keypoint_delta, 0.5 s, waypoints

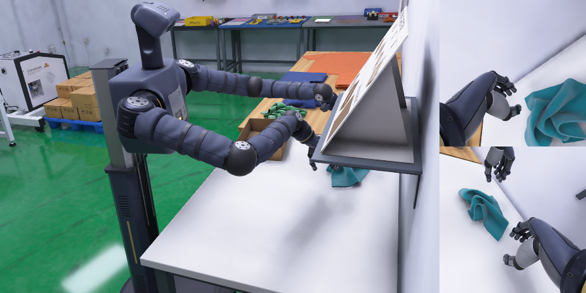R 313 677 1225, 7 100 1, 100 -7 7, 44, tips 14 17 124, 21 76 126, 4 76 125, -13 77 122, -27 79 109. L 478 658 1385, 16 99 -7, -91 17 38, 30, tips 15 -25 124, 21 -70 126, 4 -70 125, -13 -70 121, -28 -72 109. Base. Camera 1575, -3 42 91, 100 8 0

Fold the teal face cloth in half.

R513503505505500497496501503t501502501i500499499m500499500r500500500l500500500 L507502492499501519514496496t500506500i500494500m500494500r500494500l500494500 B500500500
